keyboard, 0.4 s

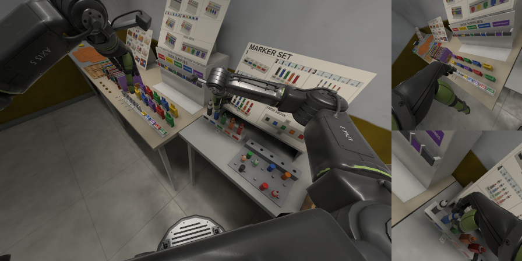R 110 413 508, 0 100 0, 50 0 87, 13, tips 15 32 124, 24 60 125, 6 60 125, -10 42 56, -22 42 51. L -212 224 420, 0 100 0, 22 0 -98, 96, tips 15 12 123, 21 -106 124, 4 -106 125, -13 -107 122, -28 -104 102. Base. Camera 524, 0 75 66, 100 0 0

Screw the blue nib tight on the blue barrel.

R> a2 e41 x13 thumb -1 -15 5 index 1 5 2 middle 0 8 3 L> a1
